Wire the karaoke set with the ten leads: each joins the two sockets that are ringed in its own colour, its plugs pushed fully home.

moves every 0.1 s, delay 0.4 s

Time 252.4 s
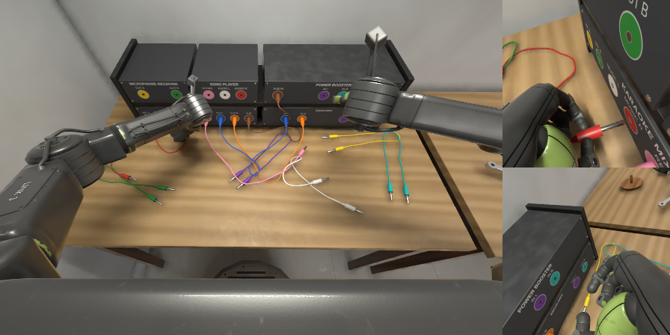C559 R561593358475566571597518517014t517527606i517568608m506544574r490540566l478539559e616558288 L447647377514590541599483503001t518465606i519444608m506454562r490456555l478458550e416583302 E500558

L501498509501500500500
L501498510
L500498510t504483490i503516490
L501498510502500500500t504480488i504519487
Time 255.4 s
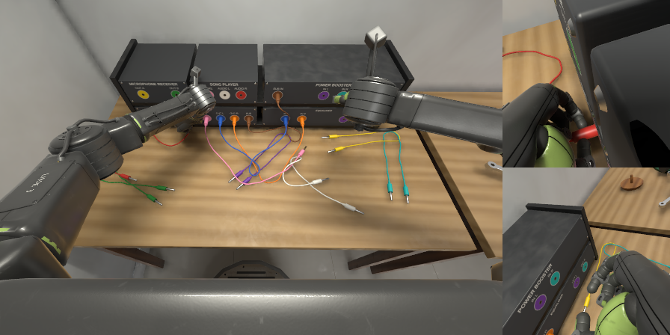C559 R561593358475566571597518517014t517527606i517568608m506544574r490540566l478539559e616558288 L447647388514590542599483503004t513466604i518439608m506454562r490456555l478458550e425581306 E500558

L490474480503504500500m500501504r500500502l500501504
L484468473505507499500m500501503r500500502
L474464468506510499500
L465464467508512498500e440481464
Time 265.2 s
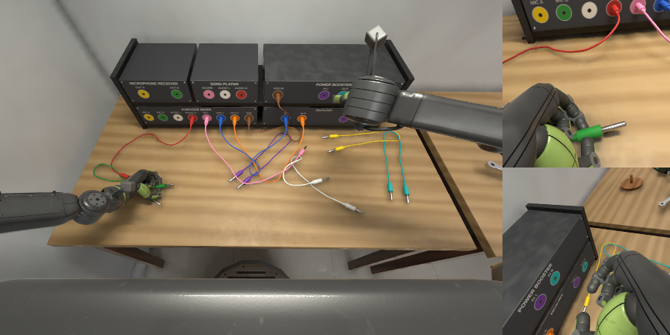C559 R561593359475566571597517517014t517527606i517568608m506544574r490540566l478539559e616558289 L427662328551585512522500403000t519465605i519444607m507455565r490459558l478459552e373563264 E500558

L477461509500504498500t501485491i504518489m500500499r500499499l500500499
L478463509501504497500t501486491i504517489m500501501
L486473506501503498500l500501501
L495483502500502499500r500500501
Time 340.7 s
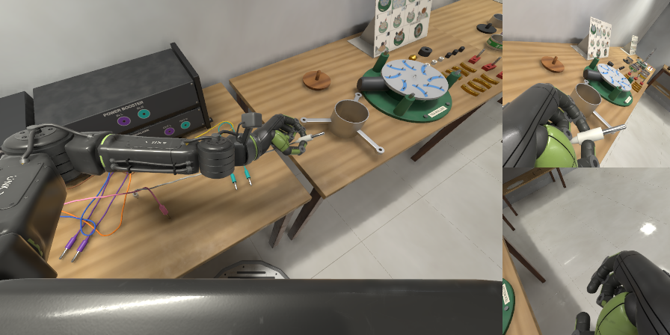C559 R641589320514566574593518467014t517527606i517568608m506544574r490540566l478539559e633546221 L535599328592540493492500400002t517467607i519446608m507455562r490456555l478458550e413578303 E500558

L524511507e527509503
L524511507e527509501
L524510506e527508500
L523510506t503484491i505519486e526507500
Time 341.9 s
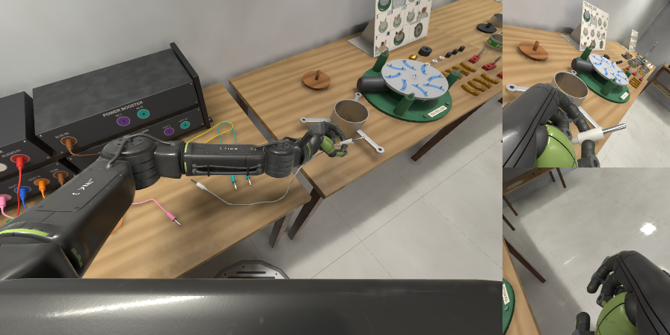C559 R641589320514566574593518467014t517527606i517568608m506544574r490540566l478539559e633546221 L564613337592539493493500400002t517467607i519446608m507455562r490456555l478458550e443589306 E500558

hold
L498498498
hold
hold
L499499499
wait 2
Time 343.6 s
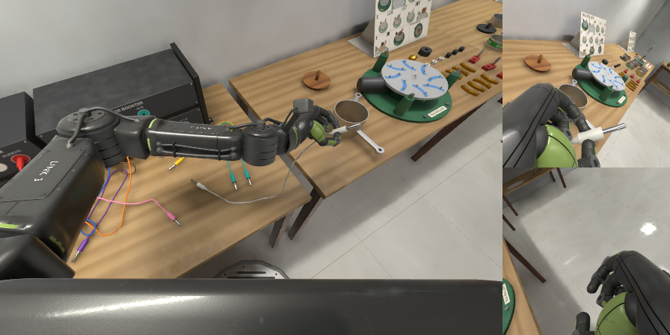C559 R641589320514566574593518467014t517527606i517568608m506544574r490540566l478539559e633546220 L553596332591542492491500400002t517467607i519446608m507455562r490456555l478458550e431575311 E500558

L465448486500502503500e467449484
L465448486501502503500t504471478e467450478
L465449485501502502500e467454472
L465449485500502502500
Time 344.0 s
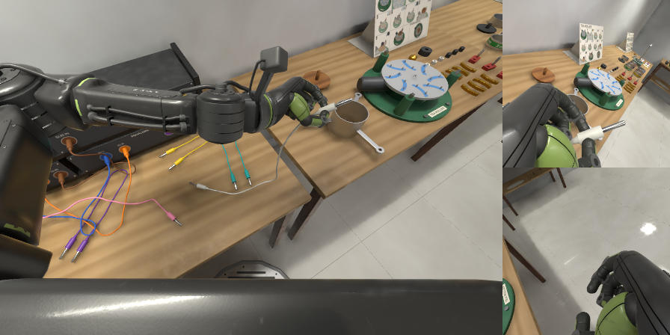C559 R641589320514566574593518467014t517527606i517568608m506544574r490540566l478539559e633546220 L536572326589545490489500401001t518466607i519445608m507455562r490456555l478458550e416555311 E500558

L465449486500502503500
L465448486
L466449486500502502500
L466450486500502503500
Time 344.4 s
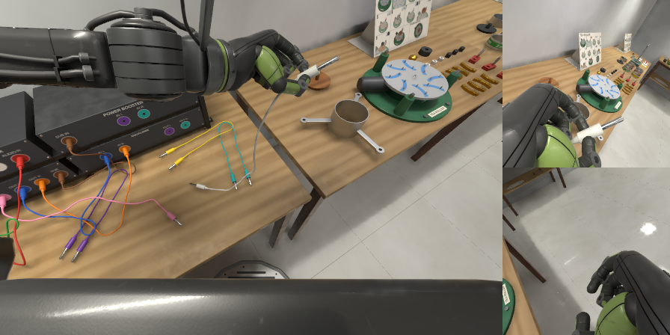C559 R642589320514566574593518467014t517527606i517568608m506544574r490540566l478539559e633546220 L521550320586549489487501401000t520465606i519444608m507455562r490456555l478458550e402534301 E500558

L467452487500502503500
L470457488500502502500e487495478
L477468490500502501500
L485479493t502474481i508530473
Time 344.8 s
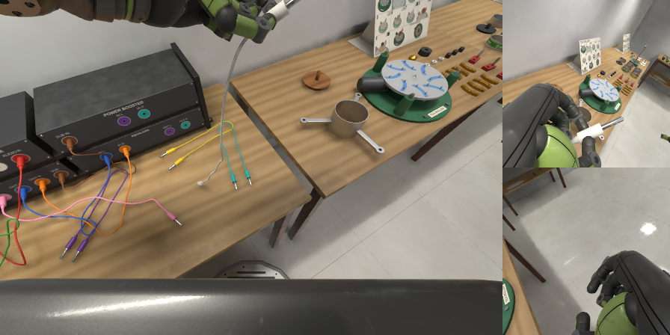C559 R642589320514566574593518467014t517527606i517568608m506544574r490540566l478539559e633546221 L508531315585552488485500401000t520465606i519444608m507455562r490456555l478458550e389522285 E500558

L493489497t502477485i507527477m500499499r500500499l500500499
Lt501481488i506524481m500499498r500499498l500499499
L499500500t500485491i505521485
Lt499488493i504519487r500499499
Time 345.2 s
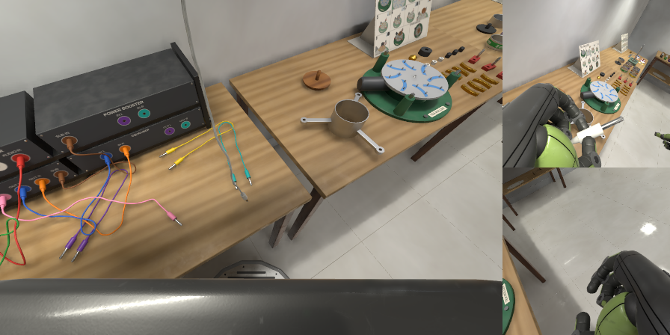C558 R642589320514566574593518467014t517527606i517568608m506544574r490540566l478539559e633546221 L496513310583554486483500401000t520465606i519444608m507455562r490456555l478458550e384520276 E500558

Lm500501501r500500501l500501501
hold
hold
L498500500
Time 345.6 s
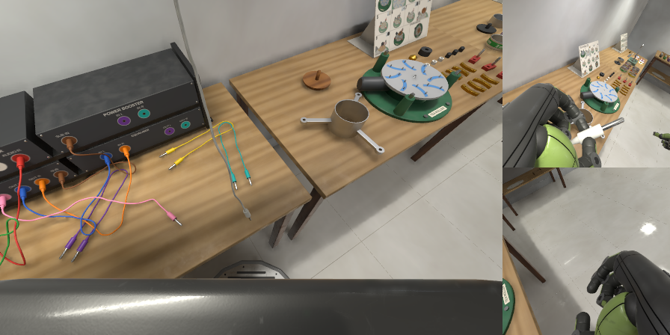C559 R642589320514566574593518467014t517527606i517568608m506544574r490540566l478539559e633546221 L494510310583554485483500402002t519466607i519445608m507454560r490456554l478457549e383519275 E500558

hold
hold
hold
hold
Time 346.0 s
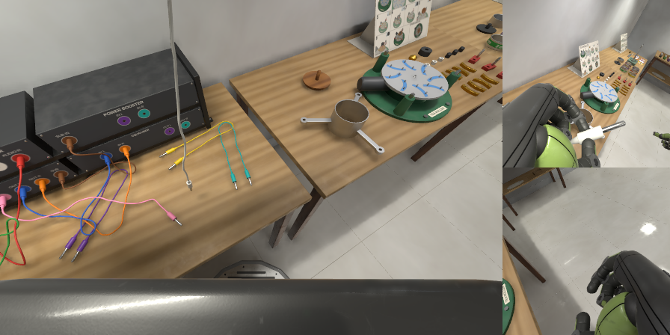C559 R642589320514566574593518467014t517527606i517568608m506544574r490540566l478539559e633546221 L494511310583554485483500402002t518467607i519445608m507455561r490456555l477458550e383520275 E500558

B500501502
B501505511
B503512525
L496500500500500500500 B505519539
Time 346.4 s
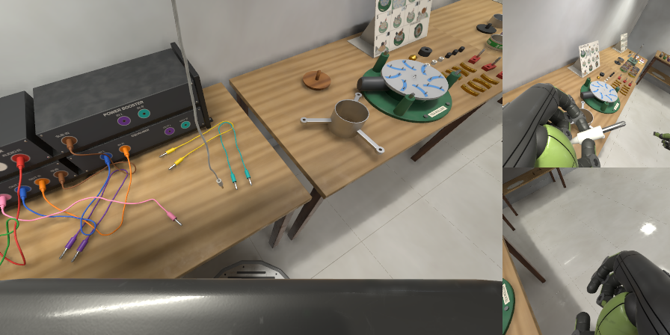C559 R642589320514566574593518467014t517527606i517568608m506544574r490540566l478539559e633546221 L494511310583554485483500402002t518467607i519445608m507455561r490456555l477458550e383520275 E500558

B506524551
B507529561
B507532568
B507534571
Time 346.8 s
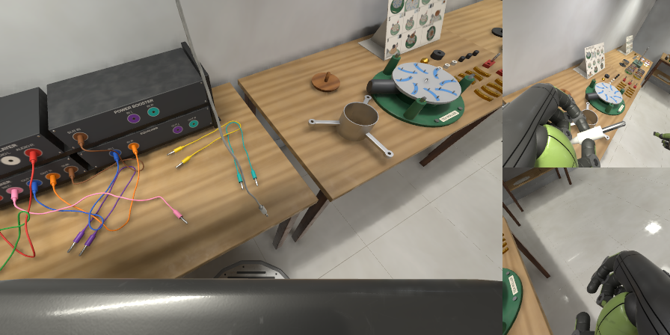C558 R641589320514565574593518467014t517527606i517568608m506544574r490540566l478539559e633546219 L494511310582555486483500402002t518467607i519445608m507455561r490456555l477458550e383520277 E500558

B507534572
B507532569
B507529563
B506525554
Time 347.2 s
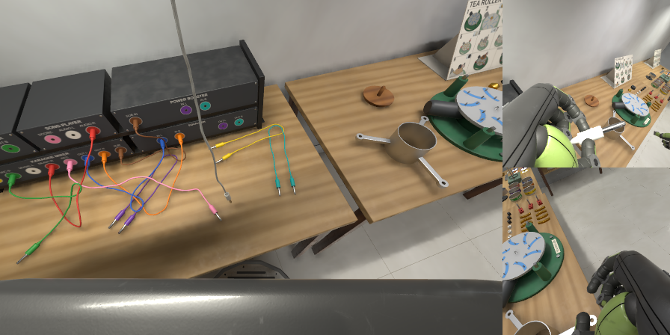C559 R641589320514566574593518467014t517527606i517568608m506544574r490540566l478539559e635546216 L494511310583554485483500402002t518467607i519445608m507455561r490456555l477458550e386520277 E500558

Lt502486492i504518488m500500501r500501500l501500500 B505520542
R501499499500500500500 B503514529
B502507515
R502500498
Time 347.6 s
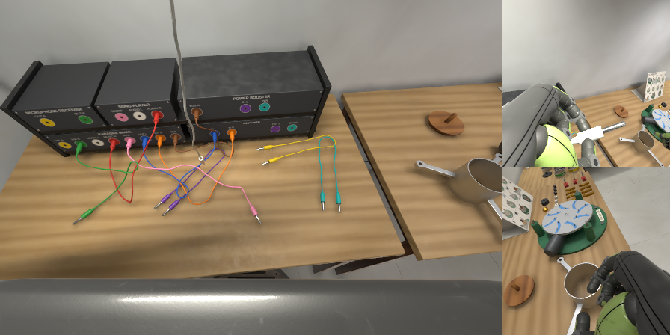C559 R642589320514566574593518467014t517527606i517568608m506544574r490540566l478539559e635546217 L494511310583554485483500402002t518467607i519445608m507455561r490456555l477458550e386520277 E500558

hold
hold
L499499500
hold
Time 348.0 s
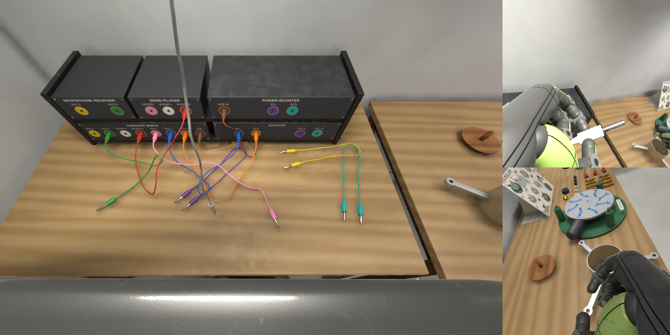C559 R642588320515566574593517466014t517527606i517568608m506544574r490540566l478539559e635546221 L494511310583554485483500402002t518467607i519445608m507455562r490457555l478458550e384520275 E500558

hold
hold
hold
hold
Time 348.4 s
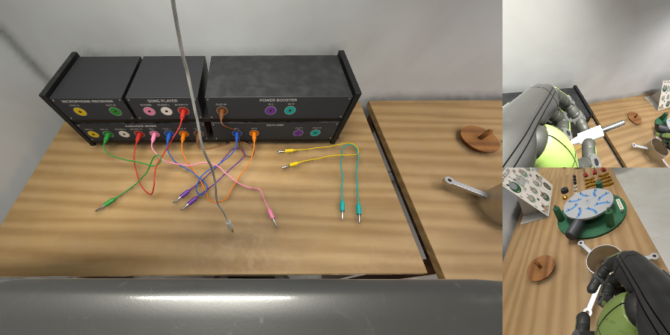C558 R642589320514566574593518467014t517527606i517568608m506544574r490540566l478539559e633546221 L494511310582555485483500402002t518467607i519445608m507455562r490457555l478458550e383520275 E500558

hold
hold
hold
hold
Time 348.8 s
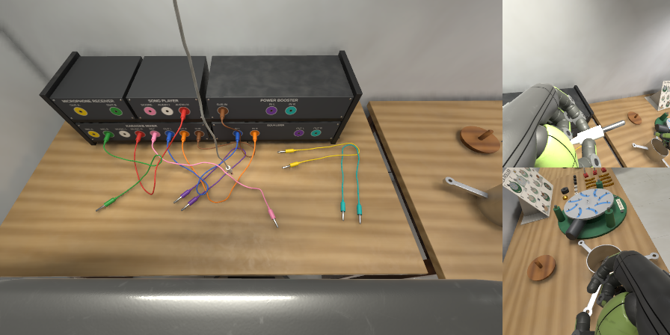C559 R642589320514566574593518467014t517527606i517568608m506544574r490540566l478539559e634546221 L494511310583555485483500402002t518467607i519445608m507455562r490457555l478458550e383520275 E500558

hold
hold
hold
hold
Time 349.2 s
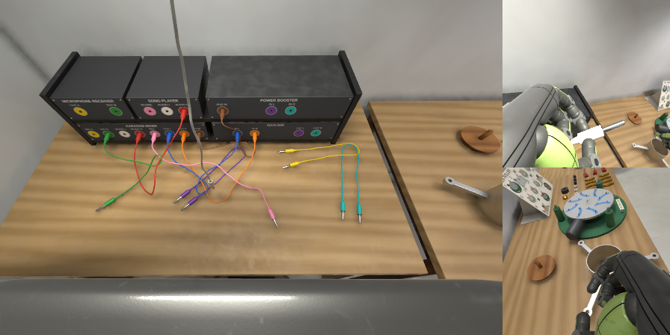C559 R642589320514566574593518467014t517527606i517568608m506544574r490540566l478539559e633546221 L494511310583555485483500402002t518467607i519445608m507455562r490457555l478458550e383520275 E500558

hold
hold
hold
hold
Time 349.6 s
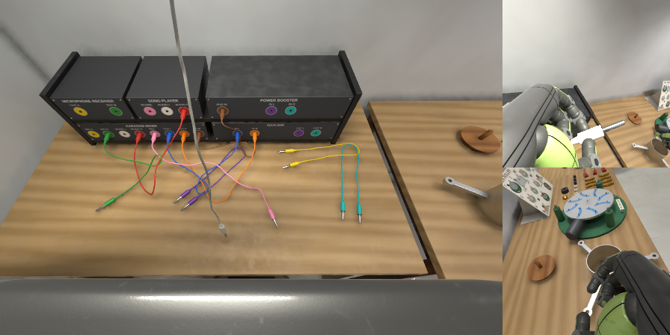C559 R642589320514566574593518467014t517527606i517568608m506544574r490540566l478539559e633546221 L494511310583555485483500402002t519467607i519445608m507455562r490457555l478458550e383520275 E500558

hold
hold
hold
hold
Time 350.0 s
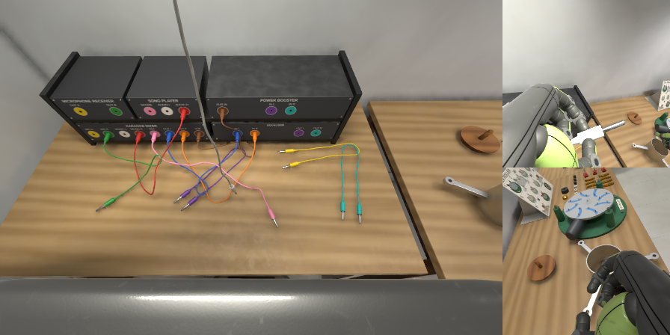C559 R642589320514566574593518467014t517527606i517568608m506544574r490540566l478539559e633546221 L494511310583555485483500402002t518467607i519445608m507455562r490457555l478458550e383520275 E500558

hold
hold
hold
hold
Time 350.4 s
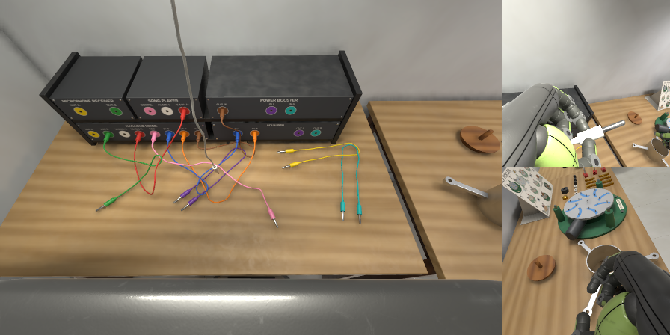C559 R642589320514566574593518467014t517527606i517568608m506544574r490540566l478539559e633546221 L494511310583555485483500402002t518467607i519445608m507455562r490457555l478458550e383520275 E500558

hold
hold
hold
hold
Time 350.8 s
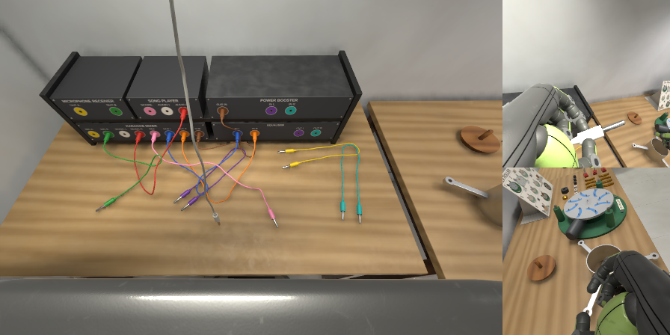C559 R642589320514566574593518467014t517527606i517568608m506544574r490540566l478539559e633546221 L494511310583555485483500402002t519467607i519445608m507455562r490457555l478458550e383520275 E500558

hold
hold
hold
hold
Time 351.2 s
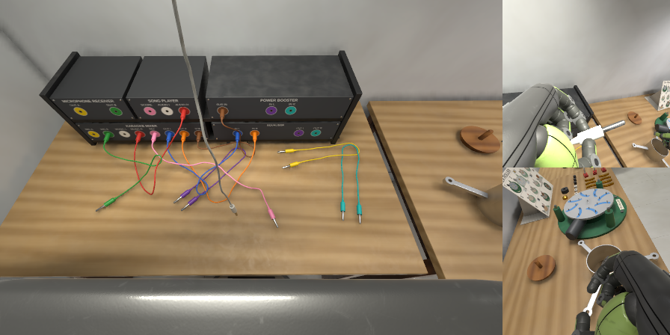C559 R642589320514566574593518467014t517527606i517568608m506544574r490540566l478539559e633546221 L494511310583555485483500402002t518467607i519445608m507455562r490457555l478458550e383520275 E500558

L496499497500501501500
L492499493501502502500
L488499488501504502500
L484499484501506503500
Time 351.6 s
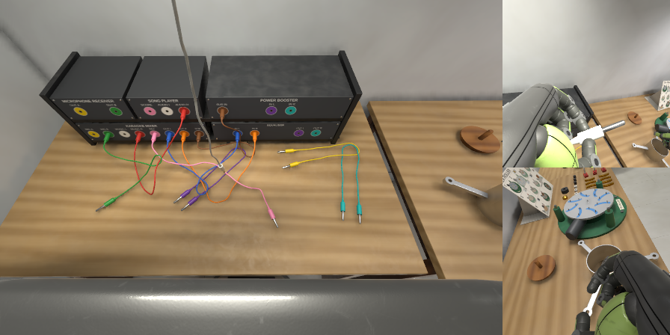C559 R642589320514566574593518467014t517527606i517568608m506544574r490540566l478539559e633546221 L494511310583555485483500402002t518467607i519445608m507455562r490457555l478458550e383520275 E500558

L481499482502506505500
L480499482502506505500t501484491i504519487
L481499481502507505500t501486492i504518488
L481499482502507505500
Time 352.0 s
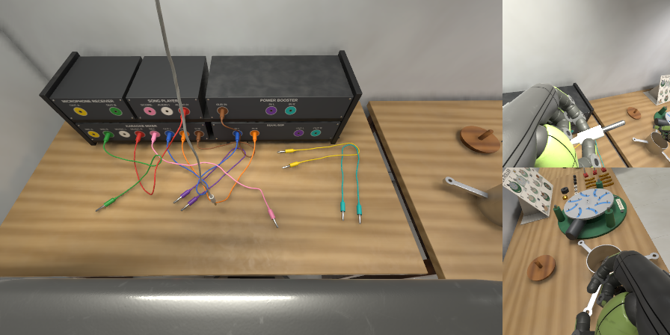C559 R642589320514566574593518467014t517527606i517568608m506544574r490540566l478539559e633546221 L491511306580557482478500402002t518467607i519445608m507455562r490457555l478458550e381521274 E500558

L481499482502507505500t501484491i504519487
L481500482501507505500t501486492i504518488
L481499482501507505500
L481499482502507505500
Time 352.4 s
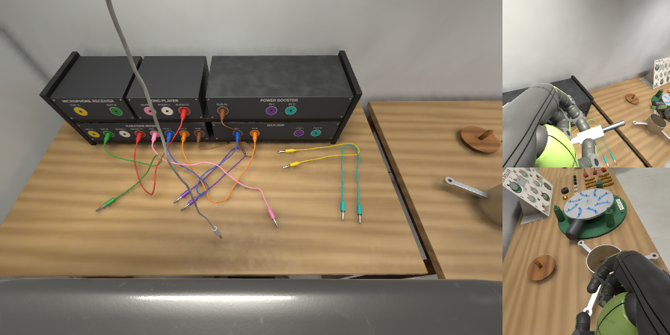C558 R642589320514566574593518467014t517527606i517568608m506544574r490540566l478539559e633546221 L483511298574563477469501405002t518467607i519445608m507455562r490457555l478458550e378524269 E500558

L482500482502507505500t501484491i504519487
L481503484501505505500t501486492i504518488
L478512492501500504500
L476523502501493504500
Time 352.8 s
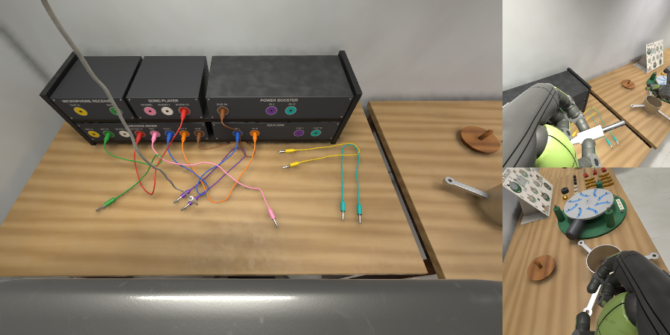C558 R642589320514566574593518467014t517527606i517568608m506544574r490540566l478539559e633546221 L474511290566569471459501409002t518467607i519445608m507455562r490457555l478458550e375527265 E500558

L472536513500486503500
L469545521500481503500
L467547525500478503500t501484491i504519487
L467546526500477502500t501481488i505521483
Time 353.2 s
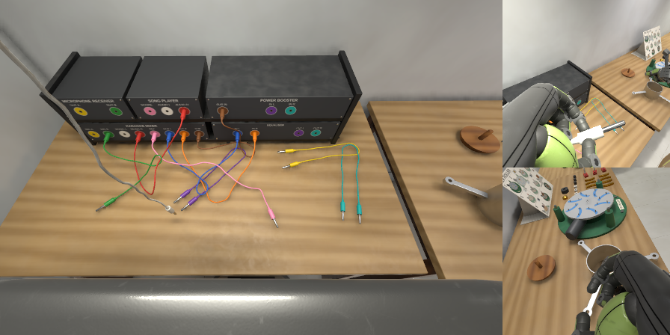C558 R642589320514566574593518467014t517527606i517568608m506544574r490540566l478539559e633546221 L465515285561574471457500410002t518467607i519445608m507455562r490457555l478458550e372531260 E500558

L466546526500477502500t502478486i506524481
L466546526500477503500t503475483i507526478e502520463
Re501503500 L465546526500477503500t503473480i507528474e503517469
L465545527500477503500t504470477i508529471
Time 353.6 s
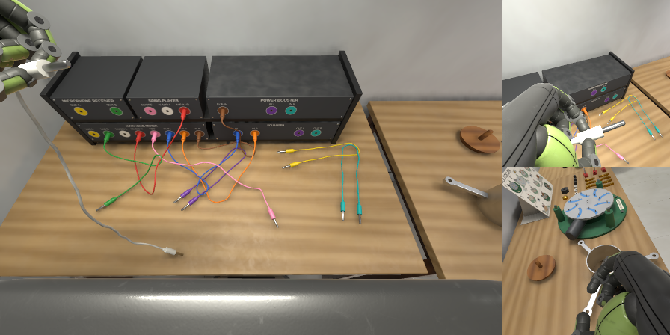C558 R642589320514566574593518467014t517527606i517568608m506544574r490540566l478539559e634546221 L454532293563576486480499402002t518467607i519445608m507455562r490457555l478458550e368544244 E500558

L465544527499477503500
L465546528498477502500t504471478
L465546528499477502500
L466546528499477502500e500498503
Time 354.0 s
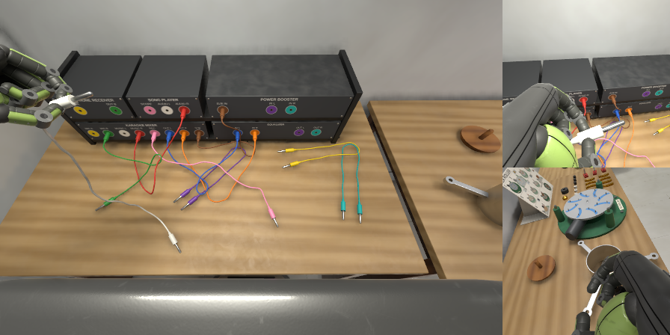C558 R642588320514566574593518467014t517527606i517568608m506544574r490540566l478539559e634546221 L439552306562578508515498401001t518466607i519445608m507455562r490457555l478458550e368552227 E500558

L466546528499476502500
L465545528499476503500
L465546528498477502500
L466546529498477502500
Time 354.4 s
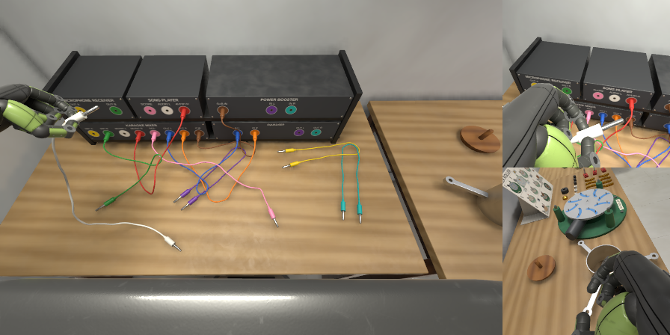C558 R642588320514566574593518467014t517527606i517568608m506544574r490540566l478539559e634546221 L421575319552581528551497414000t518465606i519444608m507455562r490457555l478458550e369552220 E500558

L467547528498476502500
L470548527498476501500
L476552524498477501500
L483556521498477501500e507505558
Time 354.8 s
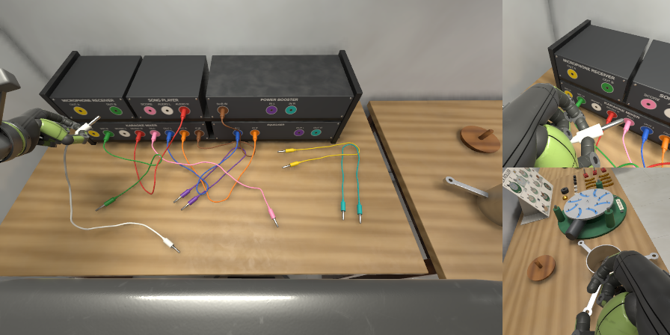C558 R642588320514566574593518467014t517527606i517568608m506544574r490540566l478539559e634546221 L405596331538583541577496436000t518465606i519444608m507455562r490457555l478458550e368551227 E500558

L489558519498477501500
L493557519498477501500
L496552518498481500500
L497539519499486500500
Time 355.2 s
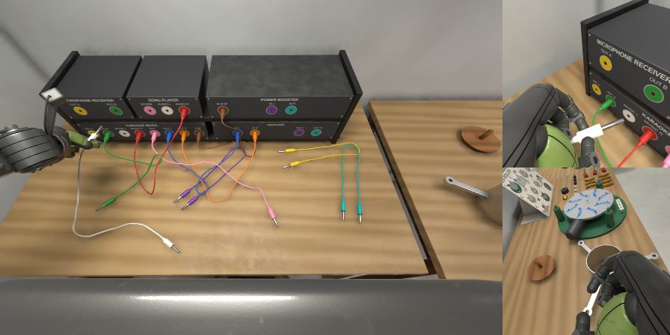C558 R642588320514566574593518467014t517527606i517568608m506544574r490540566l478539559e634546221 L393619341521585548594496466000t518465606i519444608m507455562r490457555l478458550e368552245 E500558

L498523516499491500500
L500510511
L500502505t503474481i508530473
L500500501t503476482i507528479m500499499r499499499
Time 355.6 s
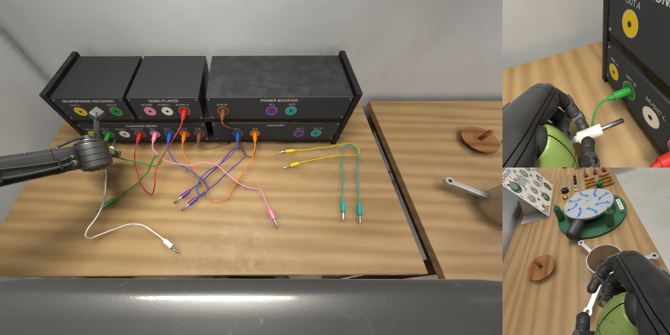C559 R642589320514566574593518467014t517527606i517568608m506544574r490540566l478539559e634546220 L389643349506586550600496495000t518465606i519444608m507455562r490457555l478458550e375559269 E500558

Lt502479486i506525483m500499498r499499498l500499499
Lt502483489i505521487
Lt501486491i504519489r500499499
Lt501485491i504519488m500501501r500500501l500501501
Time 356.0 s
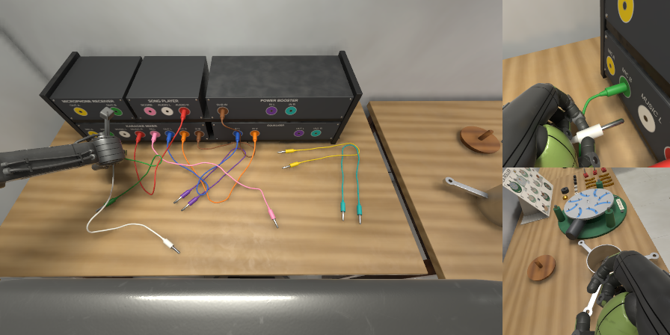C559 R642589320514566574593518467014t517527606i517568608m506544574r490540566l478539559e634546221 L389648354503587550600496501000t518465606i519444608m507455562r490457555l478458550e379563277 E500558

hold
L500498499
hold
hold
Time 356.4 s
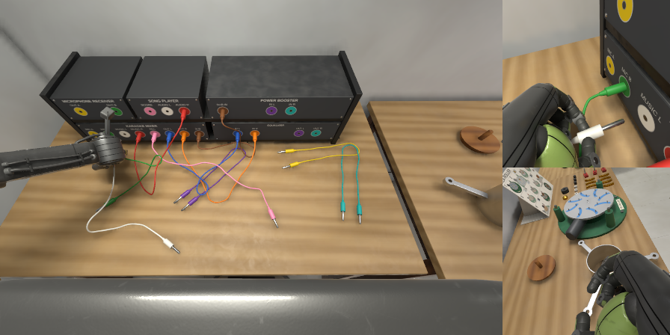C559 R642589320514566574593518467014t517527606i517568608m506544574r490540566l478539559e634546221 L389648354503587550600496501001t519465607i518444609m507454561r490456554l478457549e379563277 E500558

hold
L501499504498500500500
L502499509496500500500
L502498511496500500500
L502498510497500500500
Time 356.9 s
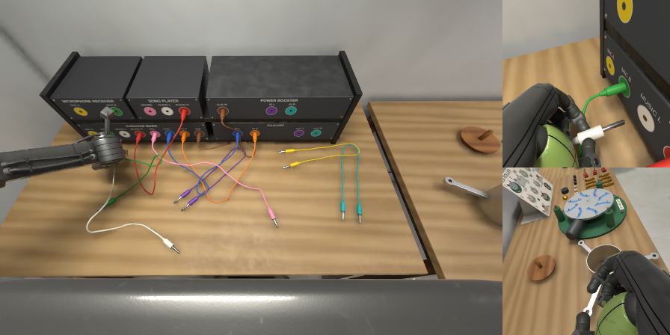C559 R642589320514566574593518467014t517527606i517568608m506544574r490540566l478539559e634546221 L389648354503587550600496501001t519466607i519445609m507455562r490456555l477458550e379563277 E500558

hold
L500499501
hold
hold
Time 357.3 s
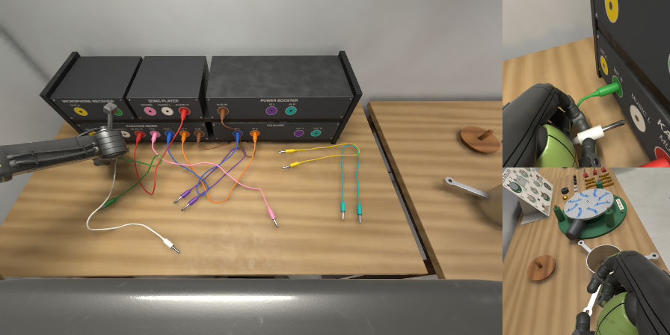C559 R642589320514566574593518467014t517527606i517568608m506544574r490540566l478539559e634546221 L389648357503589546600496501001t519466607i519445609m507455562r490456555l477458550e381563280 E500558

L499499500
L499499502499500500500
L499499505
L499498507
L500498508
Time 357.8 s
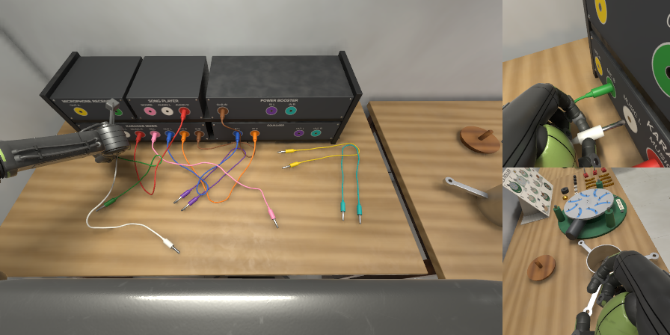C559 R642589320514566574593518467014t517527606i517568608m506544574r490540566l478539559e634546221 L390647358503589545600496501001t519466607i519445609m507455562r490456555l477458550e382563281 E500558

L500498508
L501498509
L501498510
L501498512t502481488i505522485m500500501l501500500
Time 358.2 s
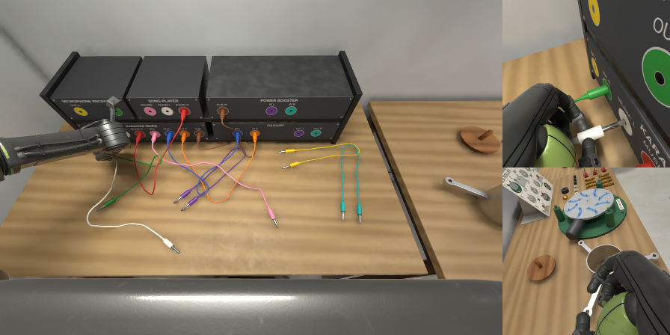C559 R642589320514566574593518467014t517527606i517568608m506544574r490540566l478539559e634546221 L390647361503590544600496501001t519466607i519445609m507455562r490456555l477458550e383564283 E500558

L501499512t503478486i506524482
L501499510t504475483i507526479
L501498510t505473481i507528476
L501498510t506471478i508530473
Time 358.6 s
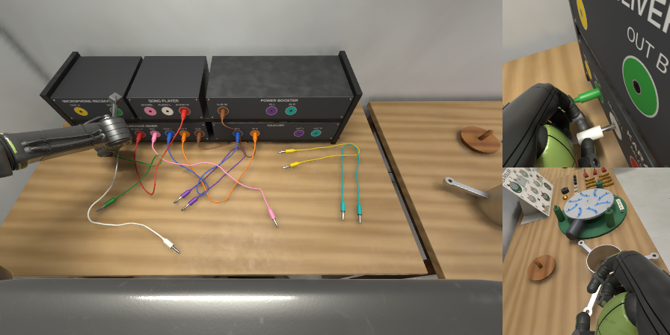C558 R642589320514566574593518467014t517527606i517568608m506544574r490540566l478539559e634546221 L390647364503590544600496501001t518466607i519445609m507455562r490456555l477458550e385564285 E500558

Lt506470476i508531471
hold
hold
hold
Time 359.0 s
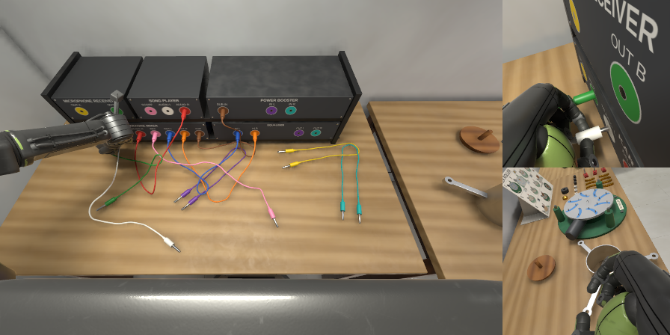C558 R642589320514566574593518467014t517527606i517568608m506544574r490540566l478539559e633546222 L389647367503590544600496501001t516466606i519445609m507455563r490456555l478458550e386565288 E500558

hold
hold
L501499509501501505500
L502499510500501510500
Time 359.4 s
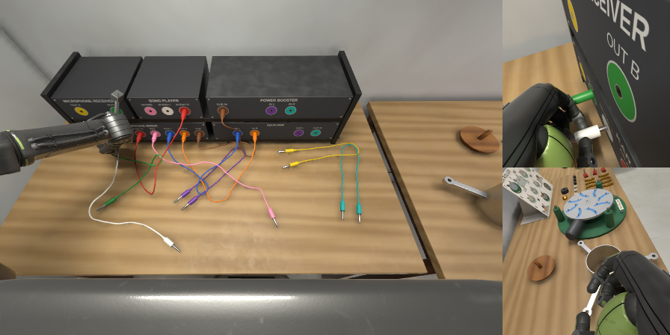C558 R642589320514566574593518467014t517527606i517568608m506544574r490540566l478539559e633546222 L390647367503590544600496501000t516464605i518443608m507455563r490456555l478458550e386565288 E500558

L502499510500501512500
L503499511500501510500
L502498511501501497500t507473479
L501498510501501483500
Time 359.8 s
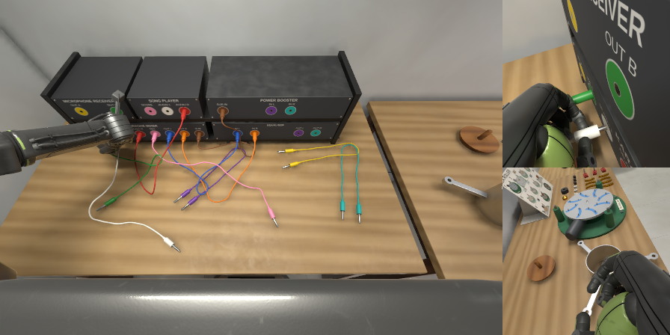C558 R642589320514566574593518467014t517527606i517568608m506544574r490540566l478539559e633546222 L390647367500590544600499501000t515463605i518443608m507455563r490456555l478458550e387565288 E500558

L500497510501501476500
L500497509500501478500e489491490
L500496509501501491500
L501497508501501504500
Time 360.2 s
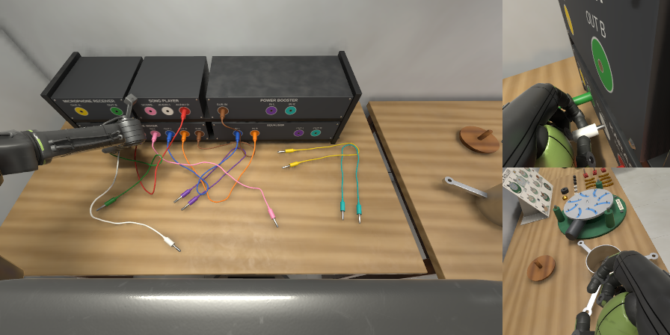C558 R642589320514566574593518467014t517527606i517568608m506544574r490540566l478539559e633546222 L390648368492590544600508501000t515462604i518442608m507455563r490456555l478458550e389567291 E500558

L502497507500501510500
L502497507500501511500
L502497507501501507500
hold
